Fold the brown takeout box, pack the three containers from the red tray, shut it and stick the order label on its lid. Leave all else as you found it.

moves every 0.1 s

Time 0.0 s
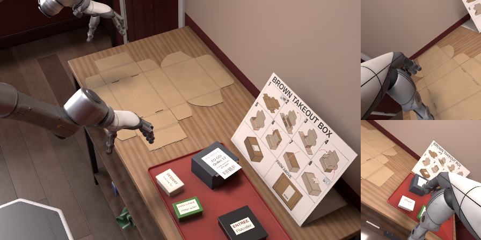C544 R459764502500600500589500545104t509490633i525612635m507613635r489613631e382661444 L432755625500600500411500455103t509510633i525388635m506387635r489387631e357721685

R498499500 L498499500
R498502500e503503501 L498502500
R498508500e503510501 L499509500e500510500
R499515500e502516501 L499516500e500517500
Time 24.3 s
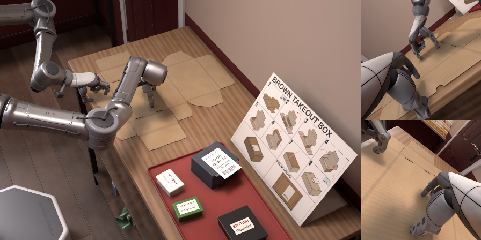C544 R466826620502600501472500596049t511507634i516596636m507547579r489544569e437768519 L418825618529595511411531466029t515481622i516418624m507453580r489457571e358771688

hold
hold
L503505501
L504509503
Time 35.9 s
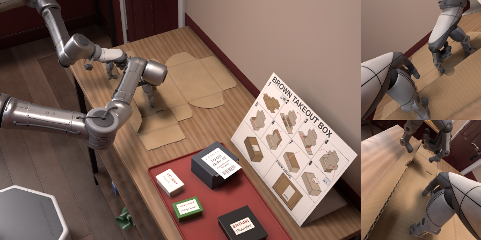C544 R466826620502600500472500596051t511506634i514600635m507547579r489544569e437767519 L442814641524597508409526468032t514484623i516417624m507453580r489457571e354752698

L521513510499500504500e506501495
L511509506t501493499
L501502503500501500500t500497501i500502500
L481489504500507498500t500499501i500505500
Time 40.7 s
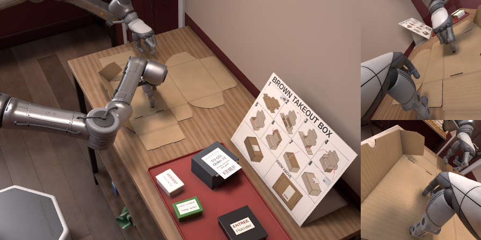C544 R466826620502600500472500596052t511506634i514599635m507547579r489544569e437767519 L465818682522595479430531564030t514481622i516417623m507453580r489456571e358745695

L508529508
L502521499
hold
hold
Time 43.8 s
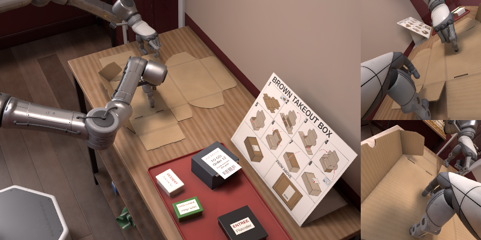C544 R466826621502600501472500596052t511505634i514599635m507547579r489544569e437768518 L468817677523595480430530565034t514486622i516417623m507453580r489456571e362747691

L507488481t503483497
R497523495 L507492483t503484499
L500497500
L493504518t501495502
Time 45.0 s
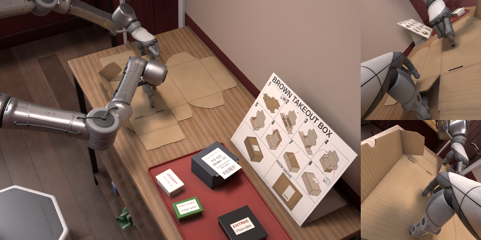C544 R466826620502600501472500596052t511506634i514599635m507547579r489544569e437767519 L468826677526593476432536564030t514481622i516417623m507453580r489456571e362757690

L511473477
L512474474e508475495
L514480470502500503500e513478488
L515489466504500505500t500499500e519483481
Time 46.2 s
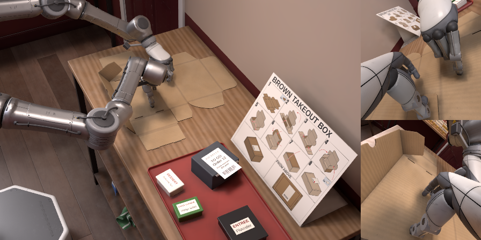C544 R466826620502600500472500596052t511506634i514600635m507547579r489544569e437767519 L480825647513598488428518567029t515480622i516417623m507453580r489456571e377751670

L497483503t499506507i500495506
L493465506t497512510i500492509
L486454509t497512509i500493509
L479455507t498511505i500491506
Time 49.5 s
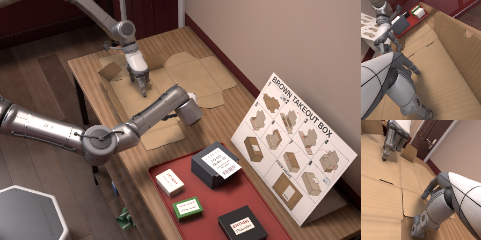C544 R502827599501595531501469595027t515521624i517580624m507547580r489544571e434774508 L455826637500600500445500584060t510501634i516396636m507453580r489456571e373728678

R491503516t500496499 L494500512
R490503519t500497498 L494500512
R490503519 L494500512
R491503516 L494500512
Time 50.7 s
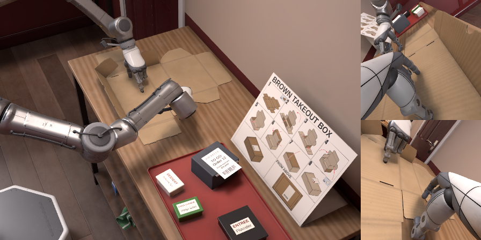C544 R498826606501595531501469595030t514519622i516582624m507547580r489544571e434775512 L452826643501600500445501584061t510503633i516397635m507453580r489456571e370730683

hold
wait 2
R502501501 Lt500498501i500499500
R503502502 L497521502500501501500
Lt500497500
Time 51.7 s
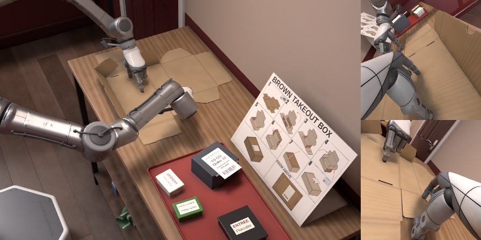C544 R499827606501595531501469595030t514519622i516582624m507547580r489544571e434775513 L452826643501600500445501584061t510503634i516398635m507453578r489456569e370730682

R501502498500499500500 Lt500491501i500508501m500500497r500500497
R501503497 Lt500490501i500509501m500500497r500500497
R500503500500499501500e501497503 Lt500491501i501508501m500500497r500500497
R498502504 Lt500493501i501505501m500500497r500499497
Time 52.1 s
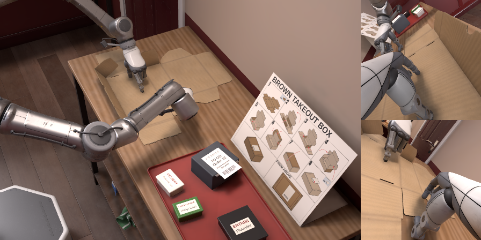C544 R499827605500595531500469595030t515519622i516582624m507547580r489544571e434774513 L452826643501600500445501584062t510503634i516398635m507453574r489456565e370731682

R497502509 Lt500495501i501504501m500500497
R496502510 Li500503501m500500499
R497502508 Lt500496501i500502501m500500501r500500501
R498503505500500500500 Lt500497500m500500503r500500503
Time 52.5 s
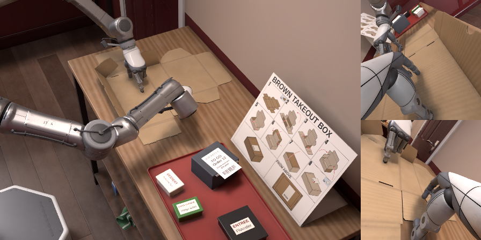C544 R498827607500595531500469595034t514514622i516582624m507547580r489544571e435774514 L452826643501600500445501584062t510503634i516398636m507453573r489455564e370731682

R498502504t501505501 Lt500496501m500500503
R498500504t501506501 Lt500491501i501507501m500500501r500500501
R499497504t501507500 Lt500490501i501508501m500500497r500499498
R499495504t501509500 Lt500489501i501509501r500499497
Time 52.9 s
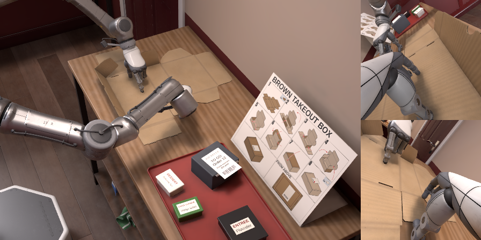C544 R498826607501595531500469595035t514514623i516582624m507547580r489544571e435774514 L452826643501600499445501584062t510503633i516398636m507453573r489455565e370731683

R498490504t502510499 Lt500489501m500500497
R498487506t502511499 Lt500491501i500507501m500500497r500499497
R497484509t502511498 Lt500493501i500505501m500499498r500500498
R495483511t502512498 Lt500494501i500503501m500499500r500501500
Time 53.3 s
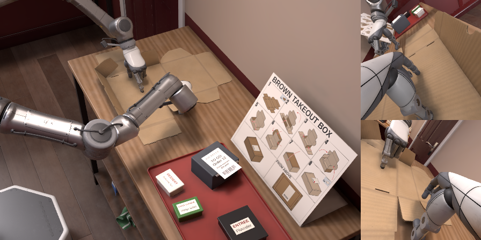C544 R498821608501595531500469595035t514514623i516582624m507547580r489544571e435772512 L452826643501600499445501584062t510504633i516398636m507453570r489454562e370731683

R494483514t502513498 Lt500495501m500500503r500501502
R493485516t502514498 Lt500496501i501501500m500501504r500501504
R493488518 Lm500501504
R495491513t502511499 Lt500494501i501504500m500500502
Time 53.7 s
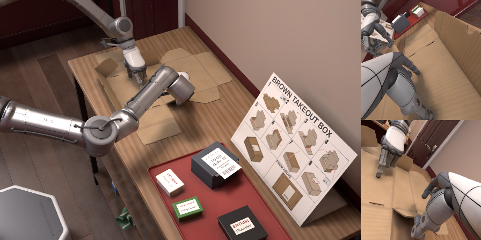C544 R495813613501595530500470595028t515521621i516582624m507547580r489544571e436768513 L452826643501600500445501584062t510503634i516397635m507453574r489455566e370731682

R503495497 Lt500495501i501503501
R511503481e500498490 Lt500496501
R514520474t500501500 L497521502i500502501m500500501r500500501
R510535479t499494501 Lt500498500
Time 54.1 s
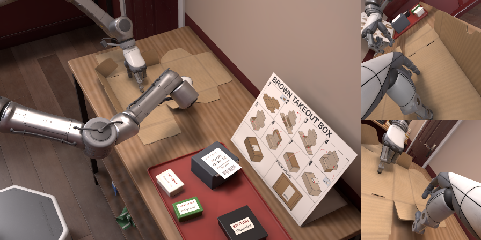C544 R499817606501595531500469595021t516528621i516582624m507547580r489544571e436768510 L452826643501600500445501584061t510503634i516397635m507453575r489455566e370730682

R504538491501500500500t498491501 Lt500496501i500504501
R500528502502500500500 Lt500492501i500507501m500500499r500500499
R496514512503500500500t499495501 Lt500492501m500500497r500500498
R493502517503500500500 Lt500490501i500508501r500500497
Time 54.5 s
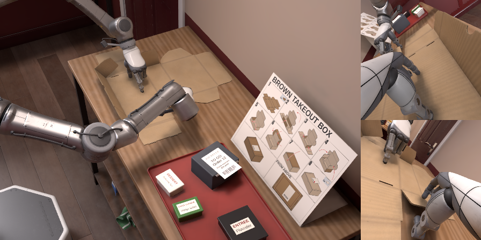C544 R498827606500594534500466594029t515520622i516582624m507547580r489544571e434775512 L452826643501600500445501584061t510503634i516397636m507453574r489455566e370731682

R491489521502500500500 Lt500489501i501509501m500500497r500499497
R491479522 Lt500490501i501508501m500500497r500499497
R490473524e506486505 Lt500492501i501506501m500499497
R489475527e506485508 Lt500494501i500504501m500499499r499500500
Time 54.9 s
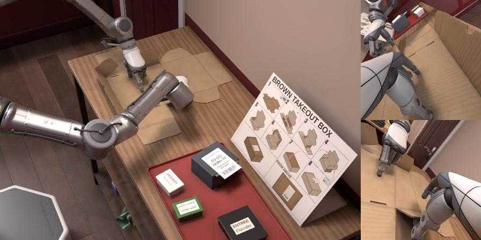C544 R494818615501593536500464593031t514518623i516582624m507547580r489544571e435773513 L452826643501600500445501584062t510503633i516397635m507452570r489454562e370731682

R487482531497500500500 Lt500495501i500503501m500500502r500500502
R485491535494500500500t500502499 Lt500496501i500502501m500501504r500501503
R485500537492500500500 Lm500501504r500501503
R485510536492500500500 Lt500495501i501503501m500500503r500501503
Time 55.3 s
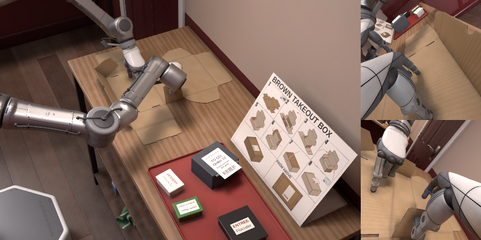C544 R489815627500596529500471596031t514518622i516582624m507547580r489544571e437768521 L452826643501600500445501584061t510503634i516398636m507453573r489455565e370731682

R487520532492500500500 Lt500491501i501508501m500500501r500500501
R490526527492500500500t500502500 Lt500485501i501513501m500500498r500499498
R493525519494500500500 Lt501481501i501517501m500500497
R496520511496500500500 Lt501482501i501516501m500500497r500499497
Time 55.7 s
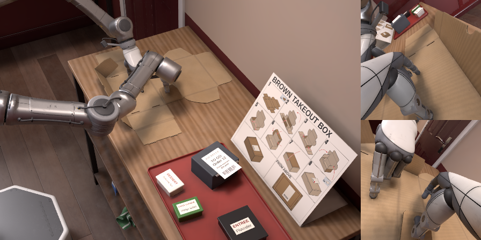C544 R484824638500598518500482598029t515520622i516582624m507547580r489544571e436769534 L452826643501600500445501584061t510503634i516397636m507453572r489455564e370730682

R499512504 Lt501485501i501513501m500500497r500499497
R500500500500502499500t500502500i500499499 Lt500489501i500510501m500500497
R500478494501506499500t501504501i501496500e507489479 Lt500492501i500507501m500499498
R498460486502510499500i501495500e511481463 Lt500493501i500505501m500499500
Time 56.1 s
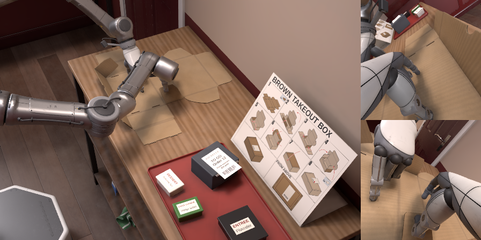C544 R484822638501598518503482598027t515521622i517581623m507547580r489544571e436768533 L452826643501600500445501584062t510503633i516397635m507453569r489454561e370730682

R490457474503513499500t500501500i500499500 Lt500495501i500504501m500500502r500501502
R479468465503514500500t500507499i501492498m500500499r500500499 Lt500496501i500503501m500500503r500501503
R471479459503514500500t501515496i502485495m500500496r500500497 Lt500497501m500501504r500501504
R467487457503513500500t501520495i503481493r500500497 Li501502501m500500504r500501503
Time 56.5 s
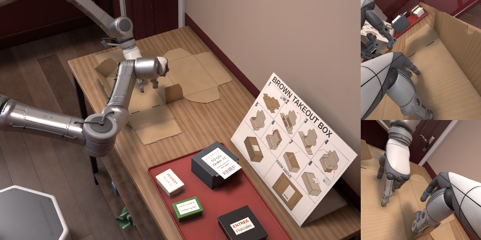C544 R476807625507598521521478595014t516529621i518571622m507547579r489544570e438764509 L452826643501600500445501584062t510503634i516397636m507452572r489455564e370731682

R465496455502513500500t499495501i499506502m500500502r500499501 Li501501500m500500504r500501503
R465502455502513501500m500500502 Lt500493501i501505501m500500502
R465508456502513501500m500500502 Lt500489501i501510501m500500498r500500499
R465511456502513500500m500500501 Lt501489501r500499497
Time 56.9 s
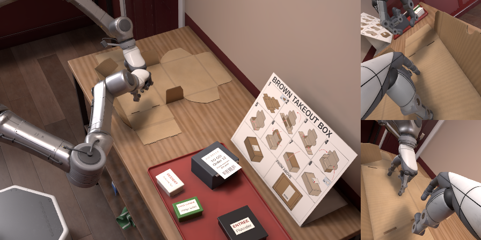C544 R462807607511597523539475589020t516526622i517576623m507547579r489543571e430772487 L452826643501600500445501584061t510503634i516397636m507453575r489456567e370731682

R465512456502513500500t500499500 Lt500490501i500508501m500500497
R465512456502513500500 Lt500492501i500507501m500500497r500499497
R465513457501513500500 Lt500494501i500505501
R468512460501512500500 Lt500495501i501503501m501500500r501500500
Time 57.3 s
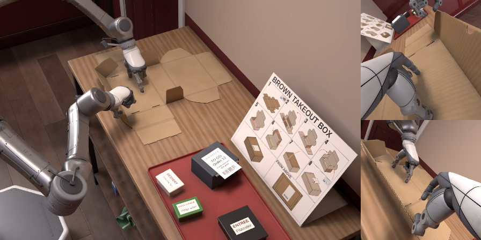C544 R445811586517596524556471578021t515525622i517577623m507547580r489543571e416782469 L452826643501600500445501584062t510503633i515397635m507453571r489454563e370731682

R481508476 Lt500496501m500500502r500501502
Li501502501m500500503r500501503
R502502500499501500500 Li501502500m500500503r500501503
Lt500492501i501506501r500500501
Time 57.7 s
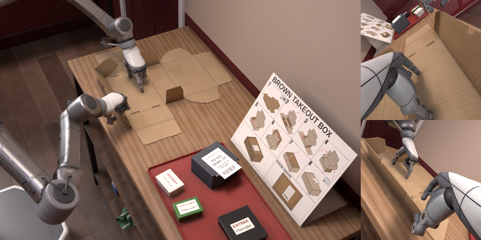C544 R442812582518595524559470575021t515525622i517577623m507547580r489543571e410785464 L452826643501600500445501584062t510503634i516397636m507453574r489456566e370731682

R501501501 Lt501487501i501511501m500500498r500499498
R502504502 Lt500489501i500509501m500500497
R509515504 Lt500492501i500506501m500500497r500499497
R516525506 Lt500493501i500505501
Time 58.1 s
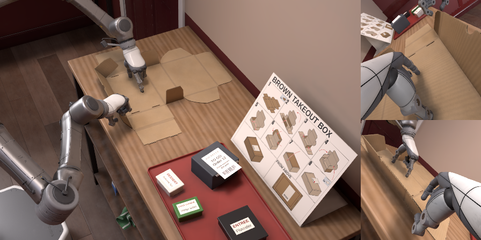C544 R444816583518596523559470575021t515525622i517577623m507547580r489543571e410786465 L452826643501600500445501584062t510503633i516397635m507453571r489454563e370731682

R521527508 Lt500495501i501503501m500500501r500501500
R523521511500497500500 Lt500496501m500500502r500501502
R525505515499489500500 Li501502501m500500503r500501503
R524489520499480500500 Li500501500m500500503r500501503
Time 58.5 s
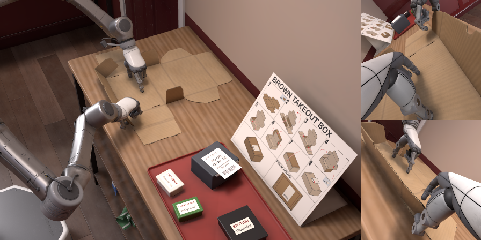C544 R453822587516596524551471581022t515524622i517577623m507547580r489543571e412787469 L452826643501600500445501584062t510503634i516398636m507453574r489456565e370731682

R520481526500475500500 Li500502500r500500503
R514482531501474500500 Lt500491501i500507501r500500501
R506485536501474500500 Lt501491501i501507501m500500497r500499498
R499489538500474501500 Lt500493501i501505501
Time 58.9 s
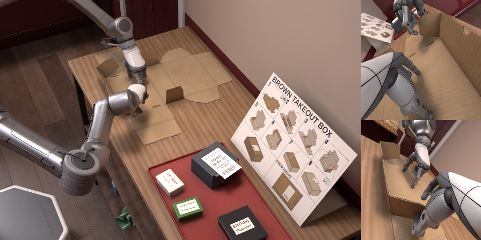C544 R457816600506596529519471594022t515524622i517577623m507547580r489543571e427767476 L452826643501600500445501584062t510503633i516398635m507453574r489455566e370731682

R494495536500475504500t500502500 Lt500494501i501503501m500500498
R490499532500476506500e522469541 Lt500496501i500502501m500500501r500500501
R484503528499476508500e514495540 Lm500500502r500501502
R477506526499476509500t500502500 Lt500497500i500501500m500500503
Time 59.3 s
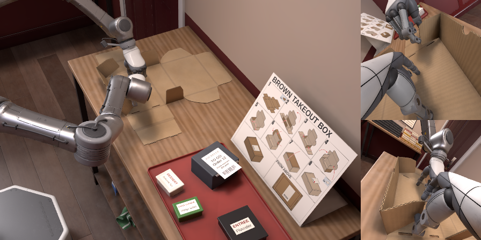C544 R452816612489595528488471595022t515524622i517577623m507547580r489543571e436755492 L452826643501600500445501584061t510503634i516397636m507453574r489456566e370731682

R472510522498476510500 Lt500493501i500505501
R470513517497479510500 Lt500488501i501510501m500500499r500499499
R472513510498486508500 Lt500490501i501508501m500500497r500499497
R478512505 Lt500492501i501506501
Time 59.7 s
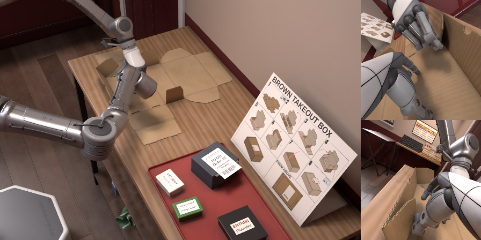C544 R440820618472594521469471590021t515525622i517577623m507547580r489543571e437764505 L452826643501600500445501584062t510503633i516397635m507453573r489455565e370731682

R487508501 Lt500494501i500504501m500500498
R498502500 Lt500495501i500503501
R517493500500504498500e502491498 Lt500496501m500500501r500500502
R533485499501510495500e503483493 Lt500497501i500502500m500500503r500501503
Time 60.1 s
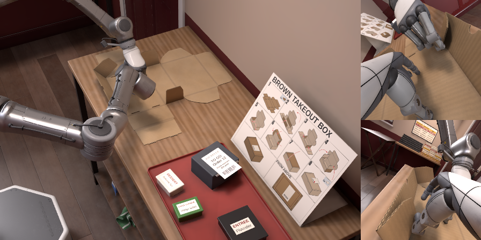C544 R440820618473594521470471591020t516526622i517577623m507547580r489543571e437763505 L452826643501600500445501584061t510503633i516397636m507453572r489455564e370731682

R539483494502516492500 Lr500501503
R537487488502521491500t500499500 Lt500495501i500503501m500500502
R534490481501524490500 Lt500496501
R531491475501523491500t500498500i500501500 Li500502501
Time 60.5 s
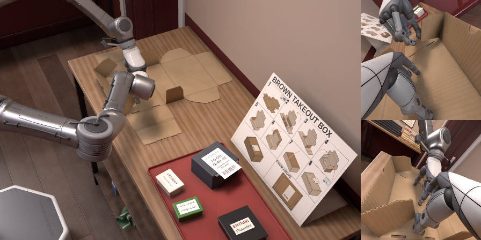C544 R457814612494596528496472596021t515525622i517577623m507547580r489543571e437753496 L452826643501600500445501584061t510503634i516398636m507453575r489456567e370731682

R530494470501510494500t499495500i499505500e494486473 Lt500493501i501505501
R532497467501497497500t499494500i499505500e494503482 Lt500488501i501511501m500500499r500500499
R532500462501489499500e493513485 Lt501480501i502518501m500500497r500499498
R528501454501487500500e492516484 Lt501477501i502522501r500500497
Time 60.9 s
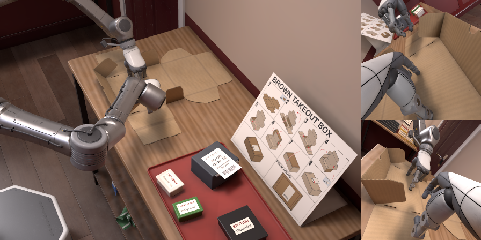C544 R470812597497595530491470595029t515519622i516582624m507547580r489543571e434752486 L452826643501600500445501584061t510503634i516398636m507453573r489455566e370731682

R525503449501487500500i500501500e491514483 Lt501479501i501520501m500500497r500499497
R524504447500486501500e493512489 Lt501482501i501516501m500500497r500499497
R523510451500487501500e496513497 Lt501485501i501514501m500500497r500499497
R520520456500488500500e499513503 Lt501487501i501511501m500499497
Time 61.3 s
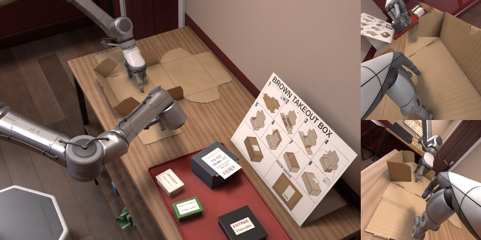C544 R479815576492595530474469591030t514519622i516583624m507547580r489543571e431757481 L452826643501600499445501584062t510503633i516398635m507453570r489454562e370731683

R514528471499491500500e499517508 Lt500490501i500508501r500499498
R506530488e501518511 Lt500492501i500506501m500499500r500499500
R501524500e501512509 Lt500494501i500504501m500500502r500500501
Lt500495501i500503501m500501503r500501503
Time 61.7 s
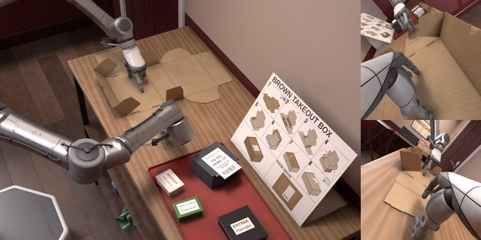C544 R481825570490595529469469590030t514519622i516583624m507547580r489543571e431763483 L452826643501600499445501584062t510503633i516397635m507452570r489454562e370731683

R500503502 Lt500496501i500502501m500501504r500502504
Lm500501504r500501504
R501501501 Lt500497501i501501500m500500504r500501504
Lt500495501i501503500
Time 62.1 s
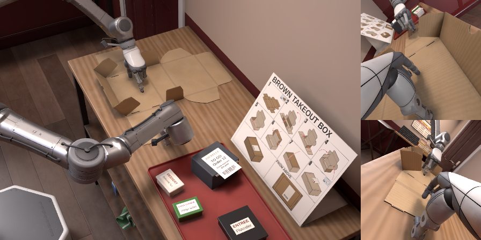C544 R481825570490595529469470590030t514519622i516583624m507547580r489543571e431763484 L452826643501600499445501584061t510503633i516398636m507453574r489456566e370731683

R501502502 Lt500490501i501508501m499500500r500500499
R500506503 Lt500491501i500507501m500500497r500499497
R499509504 Lt500493501i500505501
R499507505 Lt500494501i500504501
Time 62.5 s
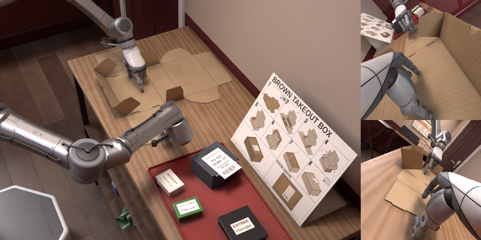C544 R481827571490595529469470590030t514519622i516583624m507547580r489543571e431764484 L452826643501600500445501584062t510503633i516397635m507453572r489455564e370731682

R498504507 Lt500495501i500503501m500500501r500500501
R497502510 Lt500496501i501502501m500500502r500501502
R496502511 Li501501500m500500503
R497502508 Li501502500r500501502
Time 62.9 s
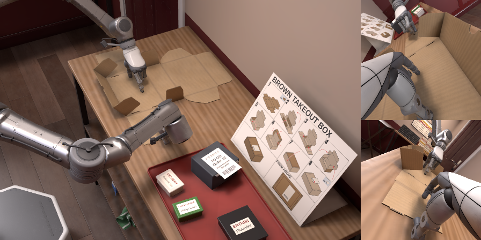C544 R479827574491595529469470590032t514517622i516583624m507547580r489543571e431765485 L452826643501600500445501584061t510503634i516397636m507453574r489456566e370731682

R499502505501500501500 Lt500492501i501506501r500500501
R500501503 Lt500492501m500500498r500499499
R500499503t501504500 Lt500494501i500504501r500499498
R499496503t501505500 Lt500495501i500503501m500500499r500500499
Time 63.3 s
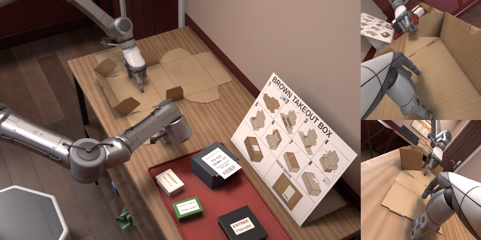C544 R479827574490595529469469590033t514515622i516583624m507547580r489543571e431765485 L452826643501600500445501584062t510503634i516398636m507453574r489455566e370731682

R499493503 Lt500496501i500502501m500500501
R499489504t501507500 Lr500501501
R499486506 Lt500492501i501505501r500500501
R498483508t501508499 Lt500487501i501510501m500500499r500500499
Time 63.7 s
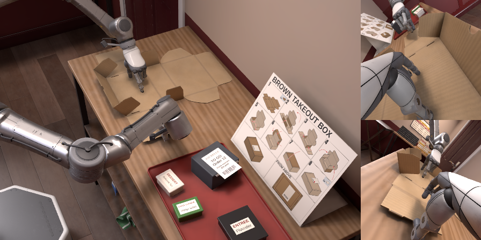C544 R479822575490595529469469590034t514515623i516583624m507547580r489543571e431763484 L452826643501600499445501584061t510503634i516398636m507453574r489456566e370731683

R496481510t502509499e503488500 Lt500480501i501517501m500500497r500499498
R495482513t502510499 Lt501478501i502520501r500499497
R494483515t502512498 Lt501480501i501517501m500500497r500499497
R494487517t502512498 Lt501483501i501514501m500500497r500499497
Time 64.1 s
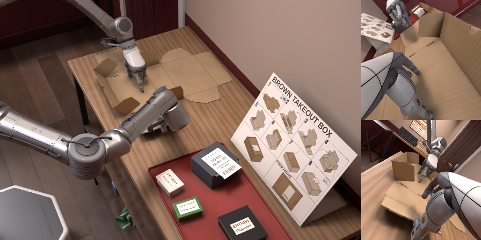C544 R478814578490595529469470590033t514515622i516583624m507547580r489543571e432758484 L452826643501600499445501584062t510503633i516398636m507453571r489455563e370731683

R495490513t502513498 Lt501485501i501512501
R502494497t502512499 Lt500488501i501509501m500499498r500499498
R509502480 Lt500491502i501506501
R513522473t500500501 Lt500493501i500505501m500499501r500500501
